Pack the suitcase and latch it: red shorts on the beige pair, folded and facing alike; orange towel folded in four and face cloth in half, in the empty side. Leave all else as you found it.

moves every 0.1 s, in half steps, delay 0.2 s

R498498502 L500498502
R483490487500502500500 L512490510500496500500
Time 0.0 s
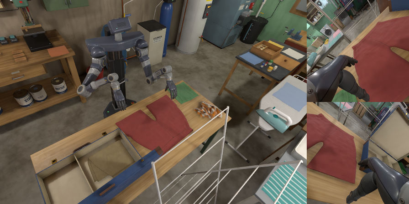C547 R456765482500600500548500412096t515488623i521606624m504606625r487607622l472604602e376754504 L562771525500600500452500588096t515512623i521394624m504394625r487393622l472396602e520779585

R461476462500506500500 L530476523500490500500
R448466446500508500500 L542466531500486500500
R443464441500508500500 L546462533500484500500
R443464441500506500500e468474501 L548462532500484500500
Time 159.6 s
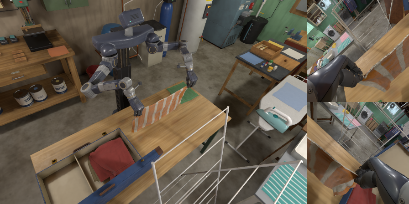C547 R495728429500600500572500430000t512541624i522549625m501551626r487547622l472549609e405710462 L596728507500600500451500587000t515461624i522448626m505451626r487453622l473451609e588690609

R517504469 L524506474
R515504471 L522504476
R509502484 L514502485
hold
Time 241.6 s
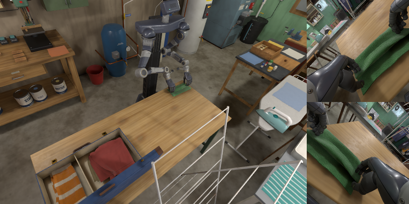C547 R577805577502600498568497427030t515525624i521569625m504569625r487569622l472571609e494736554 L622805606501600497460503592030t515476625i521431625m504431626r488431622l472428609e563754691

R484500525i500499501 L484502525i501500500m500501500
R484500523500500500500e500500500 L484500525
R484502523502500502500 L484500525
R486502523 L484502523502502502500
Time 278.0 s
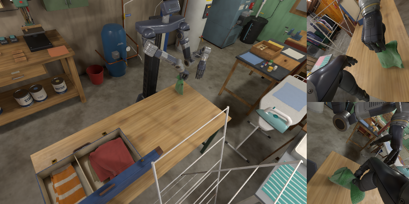C547 R597756570500600500589500546003t517534624i521552626m507552625r488548622l473549610e510666541 L633746576500600500530500595096t515513623i521394624m504393625r488393622l472396602e626754644

hold
hold
hold
hold
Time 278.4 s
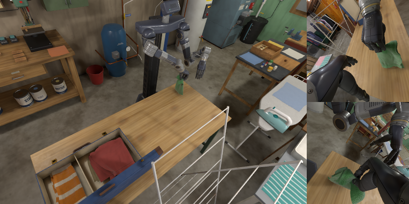C547 R597756570500600500589500546003t517534624i521552626m507552625r488548622l473549610e510666541 L634746576500600500530500595096t515513623i521394624m504393625r488393622l472396602e626754644

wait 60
L519492519
L539484538
L547482547e534488523
L544482545e545484535
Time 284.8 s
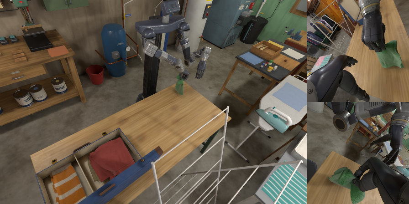C547 R597756570500600500589500546003t517534624i521552626m507552625r488548622l473549610e510666541 L635746578500600500530500595096t515513623i521394624m504393625r488393622l472396602e627754644

L544482545e547482537
L544482545e545482539
R498498502 L544482543e544480541
L541484540e539478540
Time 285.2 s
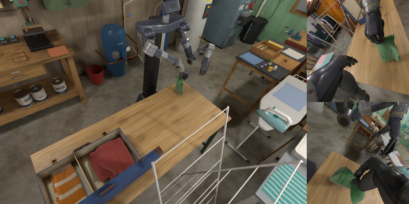C547 R597756570500600500589500546003t517534624i521552626m507552625r488548622l473549610e510666541 L644742586500600499530500595096t515513623i521394624m504393625r488393622l472396602e635751651

L525490526e525484526
hold
hold
hold
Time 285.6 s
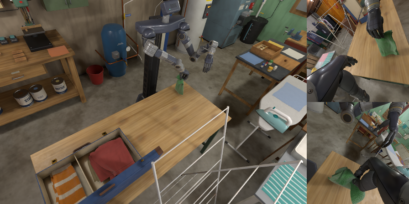C547 R597756571500600500589500546003t517534624i521552626m507552625r488548622l473549610e510666541 L654739595500600500530500595096t515513623i521394624m504393625r488393622l472396602e642748659

hold
hold
L496498503
hold
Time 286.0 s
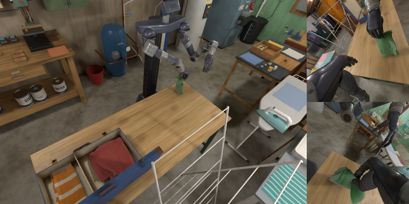C547 R597756570500600500589500546003t517534624i521552626m507552625r488548622l473549610e510666541 L654739595500600500530500595096t515513623i521394624m504393625r488393622l472396602e642748659

hold
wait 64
R498494500 L498492500
R498482500e500490498 L498480500e502480498
R498466502e500472498 L496466503e500464500
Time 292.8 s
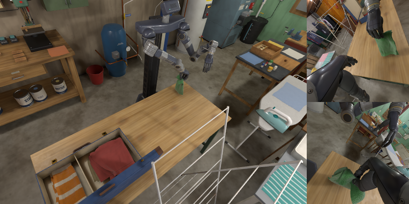C547 R597756571500600500589500546003t517534624i521552626m507552625r488548622l473549610e510666541 L654739595500600500530500595096t515513623i521394624m504393625r488393622l472396602e642748659

R498452502e500460500 L496454503e502456498
R496448503e498456500 L496448503e507454495
R498454500e500460500 L498454502e505456495
R498460500e502464500 L498460500e502458498
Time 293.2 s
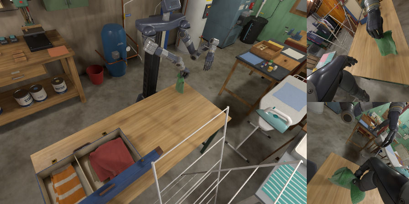C547 R597749570500600500589500546003t517534624i521552626m507552625r488548622l473549610e509660541 L654732595500600500530500595096t515513623i521394624m504393625r488393622l472396602e643741659

R498462502e502466498 L498460500e500458498
R498460502e502464498 L498458500e502456498
R498460502e502464500 L498460502e500460500
R496470501e504468497 L498470502e494466503
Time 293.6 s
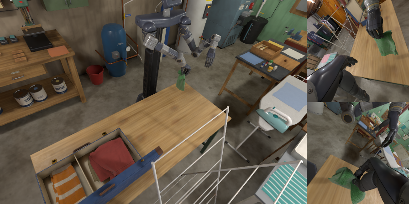C547 R597740570500600500589500546003t517534624i521552626m507552625r488548622l473549610e509651541 L654722595500600500530500595096t515513623i521394624m504393625r488393622l472396602e643732659

R496486501e504484497 L498486502e492480503
R498496502e504498497
Re502504500
hold
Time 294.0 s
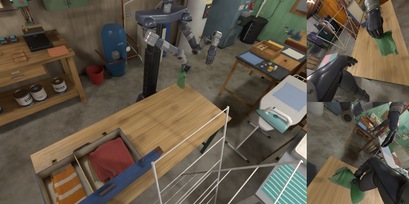C547 R597734570500600500589500546003t517534624i521552626m507552625r488548622l473549610e510644541 L654716595500600500530500595096t515513623i521394624m504393625r488393622l472396602e642725659

hold
hold
hold
hold
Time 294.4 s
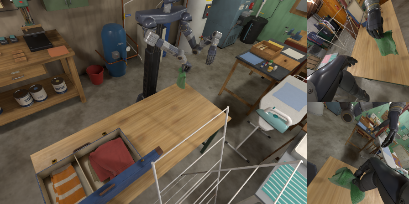C547 R597734571500600500589500546003t517534624i521552626m507552625r488548622l473549610e510644541 L654716595500600500530500595096t515513623i521394624m504393625r488393622l472396602e642725659

hold
hold
hold
hold
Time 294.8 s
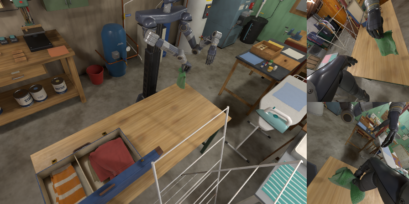C547 R597734571500600500589500546003t517534624i521552626m507552625r488548622l473549610e510644541 L654716595500600500530500595096t515513623i521394624m504393625r488393622l472396602e642725659

hold
hold
hold
hold
hold
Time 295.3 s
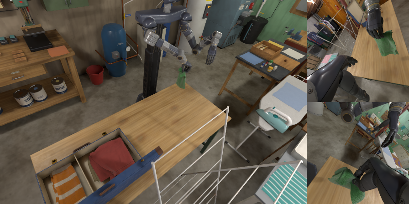C547 R597734571500600500589500546003t517534624i521552626m507552625r488548622l473549610e510644541 L654716595500600500530500595096t515513623i521394624m504393625r488393622l472396602e642725659

hold
hold
hold
hold
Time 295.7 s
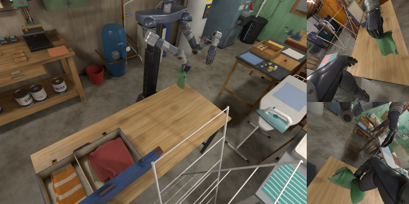C547 R597734571500600500589500546003t517534624i521552626m507552625r488548622l473549610e510644541 L654716595500600500530500595096t515513623i521394624m504393625r488393622l472396602e642725659

hold
hold
hold
hold
hold
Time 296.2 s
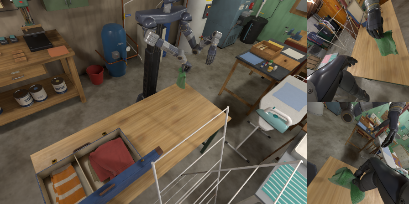C547 R597734571500600500589500546003t517534624i521552626m507552625r488548622l473549610e510644541 L654716595500600500530500595096t515513623i521394624m504393625r488393622l472396602e642725659

hold
hold
hold
hold
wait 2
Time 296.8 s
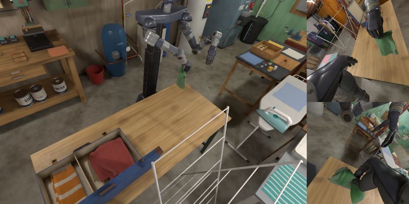C547 R597734571500600500589500546003t517534624i521552626m507552625r488548622l473549610e510644541 L654716595500600500530500595096t515513623i521394624m504393625r488393622l472396602e642725659

hold
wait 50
R511492496499504492500
R527484493497508484500
R531482493497508480500
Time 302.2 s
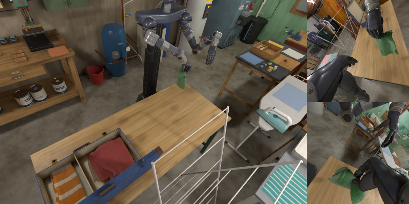C547 R597734571500600500589500546003t517534624i521552626m507552625r488548622l473549610e510644541 L654716595500600500530500595096t515513623i521394624m504393625r488393622l472396602e642725659

R531482493499508480500
R531480491499508480500
R529478489499508480500
R527476489499508482500
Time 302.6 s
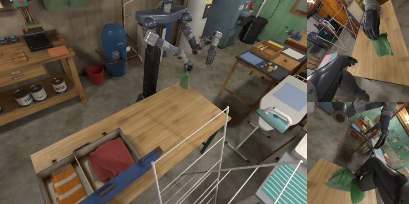C547 R604730569513599498590489541003t517534624i521552626m507552625r488548622l473549610e509644541 L654716595500600500530500595096t515513623i521394624m504393625r488393622l472396602e642725659

R527476489497508482500
R527476489497508480500
R525474492499508480500
R523472490499508480500
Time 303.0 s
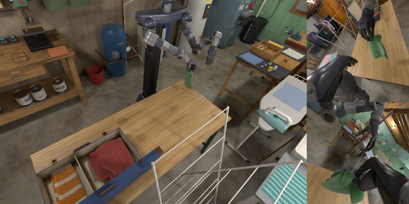C547 R612725566527596496590477536003t517534624i521552626m507552625r488548622l473549610e509644541 L654716595500600500530500595096t515513623i521394624m504393625r488393622l472396602e642725659

R522472488499508480500
R522472488499508480500
R520470488497508480500
R518470489497508482500
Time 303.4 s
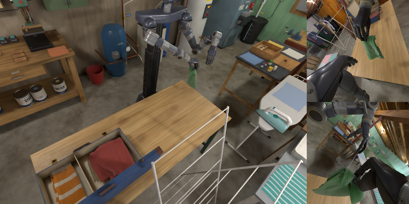C547 R618720563540591493588464531003t516535624i521553626m507552625r488548622l473549610e509644541 L654716595500600500530500595096t515513623i521394624m504393625r488393622l472396602e642725659

R518468489499508482500i497474487
R516468487499508480500
R513468483499510480500
R510468474501514484500
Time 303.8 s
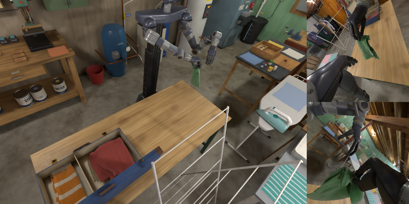C547 R623713560552585488584452527002t516535624i521553626m507552625r488548622l473549610e510642542 L654716595500600500530500595096t515513623i521394624m504393625r488393622l472396602e642725659

R504472465504516487500
R498482474503512491500e491508497
hold
hold
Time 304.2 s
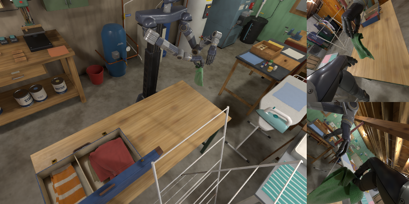C547 R626706554560578484580442518002t516535624i522553626m507552626r488548622l473549610e509642542 L654716595500600500530500595096t515513623i521394624m504393625r488393622l472396602e642725659

hold
hold
hold
hold
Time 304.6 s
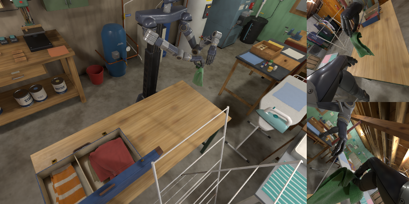C547 R626705552561577482579441516002t516535624i522553626m507552626r488548622l473549610e508642542 L654716595500600500530500595096t515513623i521394624m504393625r488393622l472396602e642725659

R499498504
hold
hold
hold
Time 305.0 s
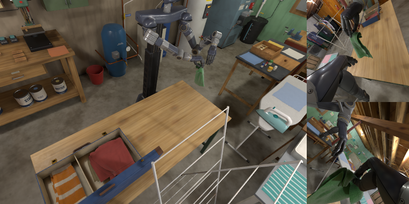C547 R626705552561577482579441516002t516535624i522553626m507552626r488548622l473549610e509642542 L654716595500600500530500595096t515513623i521394624m504393625r488393622l472396602e642725659

R494488479503510495500
R493476457505520491500e486504498
R491474447504524489500e483506497
R489478445507524491500e483508497
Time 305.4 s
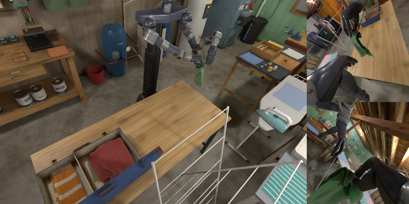C547 R626704551562577481579440514002t516535624i522553626m507552626r488548622l473549610e508641542 L654716595500600500530500595096t515513623i521394624m504393625r488393622l472396602e642725659

R484480444507526493500e481510497
R480484445505526493500e481512497
R478486445503526495500e481514497
R474488446504526497500e479514497
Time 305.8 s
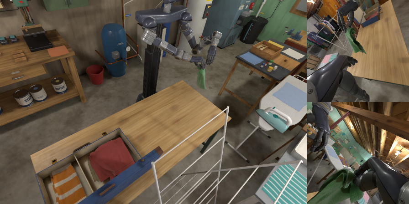C547 R624700540563574475576435499002t516535624i522553626m507552626r488548622l473549610e504642541 L654716595500600500530500595096t515513623i521394624m504393625r488393622l472396602e642725659

R470494446506526499500e481512497
R469496447506526499500e481512497
R465500449506526501500e479516497
R461502452507526503500e480514499
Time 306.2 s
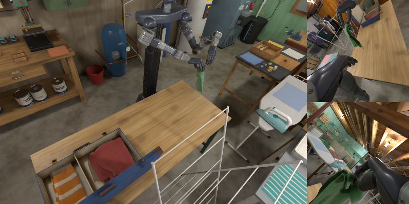C547 R619697525558573464572434479002t515535624i522553626m507552626r488548622l473549610e499645541 L654716595500600500530500595096t515513623i521394624m504393625r488393622l472396602e642725659

R460506454509526505500e482512499
R458508456509526505500e482514499
R457512461509524507500e482514499
R453514463512522508500e482512501
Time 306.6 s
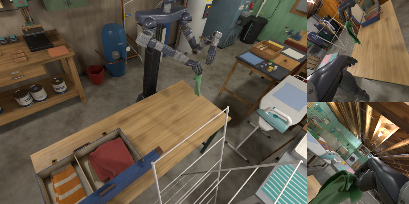C547 R610698514548577458567437462002t514535624i522553626m507552626r488548622l473549610e494647541 L654716595500600500530500595096t515513623i521394624m504393625r488393622l472396602e642725659

R452516468512522510500e484504503
R451520472512522510500e486506502
R452520478514520512500e482514501
R450522482516518511500e480514501
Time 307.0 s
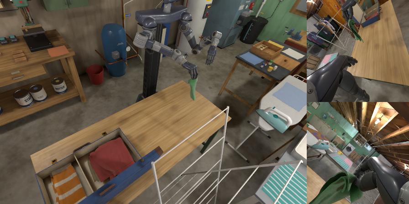C547 R600702505536583457563445445002t514535624i522552626m507552626r488548622l473549610e490650541 L654716595500600500530500595096t515513623i521394624m504393625r488393622l472396602e642725659

R451524486516516511500e482510503
R452526490517516513500e486506502
R453524496518514513500e489502504
R452524502520512513500e483506505
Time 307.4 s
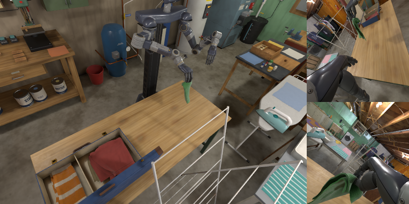C547 R589708501523590463558457431002t513535624i522552626m507552626r488548622l473549610e485652542 L654716595500600500530500595096t515513623i521394624m504393625r488393622l472396602e642725659

R453524508520510513500e485504505
R455524512522508512500e485504505
R458524515522506512500e484514503
R459522519524504512500e485510505
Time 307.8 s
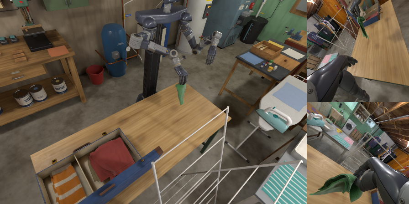C547 R578714501511596476555474420002t513535624i522552626m507552625r488548622l473549610e481653543 L654716595500600500530500595096t515513623i521394624m504393625r488393622l472396602e642725659

R462520525524502512500e487496506
R466516526524502510500
R481508519515500506500 L498498502
R493502507
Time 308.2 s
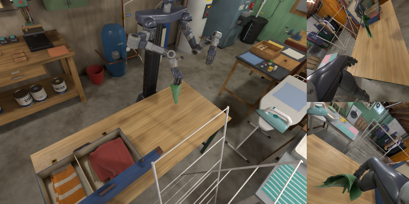C547 R569719505502600493553493416002t513535624i522551626m507552625r488548622l473549610e477654545 L654716595500600500530500595096t515513623i521394624m504393625r488393622l472396602e642725659

hold
hold
hold
hold
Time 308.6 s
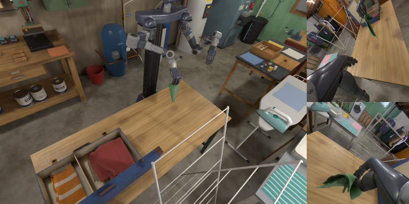C547 R566721508500600500554500416002t513535624i522551626m507552625r488547622l473549610e475654545 L654716595500600500530500595096t515513623i521394624m504393625r488393622l472396602e642725659

hold
hold
hold
hold
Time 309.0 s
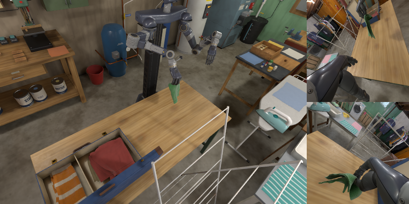C547 R566721508500600500554500416002t513535624i522551626m507552625r488547622l473549610e476654545 L654716595500600500530500595096t515513623i521394624m504393625r488393622l472396602e642725659

hold
hold
hold
hold
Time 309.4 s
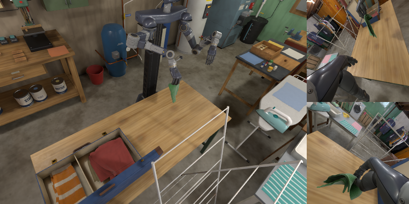C547 R566721508500600500554500416002t513535624i522551626m507552625r488547622l473549610e476654545 L654716595500600500530500595096t515513623i521394624m504393625r488393622l472396602e642725659

hold
hold
hold
hold
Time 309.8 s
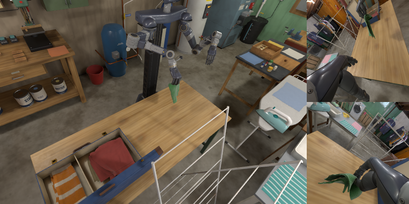C547 R566721508500600500554500416002t513535624i522551626m507552625r488547622l473549610e476654545 L654716595500600500530500595096t515513623i521394624m504393625r488393622l472396602e642725659

hold
hold
hold
hold
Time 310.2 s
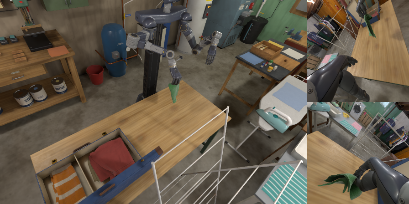C547 R566721508500600500554500416002t513535624i522551626m507552625r488547622l473549610e476654545 L654716595500600500530500595096t515513623i521394624m504393625r488393622l472396602e642725659

hold
hold
hold
hold
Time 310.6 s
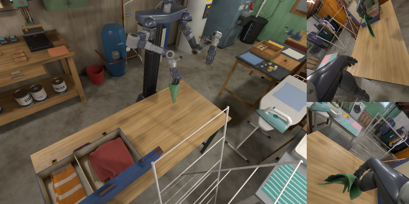C547 R566721508500600500554500416002t513535624i522551626m507552625r488547622l473549610e476654545 L654716595500600500530500595096t515513623i521394624m504393625r488393622l472396602e642725659

hold
hold
hold
hold
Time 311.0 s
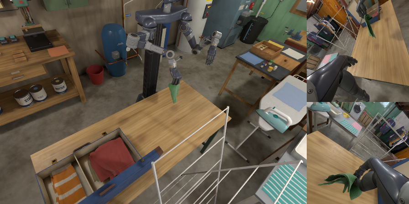C547 R566721508500600500554500416002t513535624i522551626m507552625r488547622l473549610e476654545 L654716595500600500530500595096t515513623i521394624m504393625r488393622l472396602e642725659

hold
hold
hold
hold
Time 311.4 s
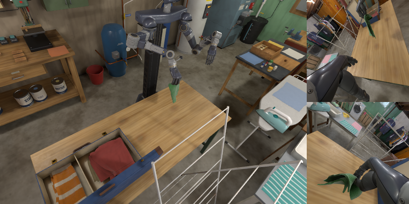C547 R566721508500600500554500416002t513535624i522551626m507552625r488547622l473549610e476654545 L654716595500600500530500595096t515513623i521394624m504393625r488393622l472396602e642725659

hold
hold
hold
hold
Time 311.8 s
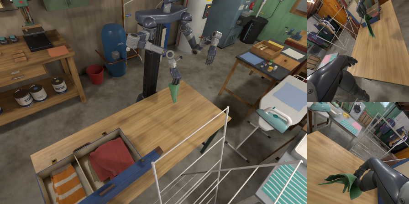C547 R566721508500600500554500416002t513535624i522551626m507552625r488547622l473549610e476654545 L654716595500600500530500595096t515513623i521394624m504393625r488393622l472396602e642725659

hold
Re500510498
Re495530497
Re497548494
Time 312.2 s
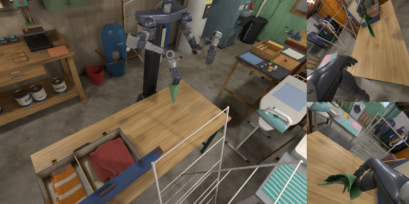C547 R566721508500600500554500416002t513535624i522551626m507552625r488547622l473549610e476654545 L654716595500600500530500595096t515513623i521394624m504393625r488393622l472396602e642725659

hold
hold
hold
R499498504
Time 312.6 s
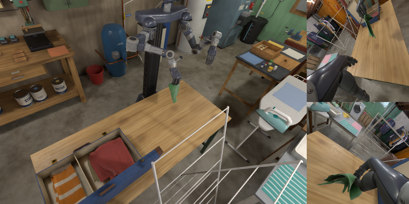C547 R566721508500600500553500416002t513535624i522551626m507552625r488547622l473549610e474661545 L654716595500600500530500595096t515513623i521394624m504393625r488393622l472396602e642725659

hold
hold
hold
B500497500
